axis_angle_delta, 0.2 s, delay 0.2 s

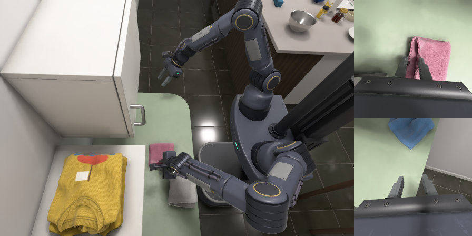R 543 -293 930, 54 22 -81, 38 -93 0, 43. L 544 142 837, 31 -28 -91, 0 -96 29, 26. Base. Camera 564 425 1735, -10 -51 -85, -100 4 9

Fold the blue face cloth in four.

right position: 0.0 0.0 0.0; rotation: 0.98 0.13 0.12 0.1
left position: -0.4 2.4 1.5; rotation: 1.00 0.00 0.00 8.6; gripper: 2.1
base: 0.0 0.0 0.0
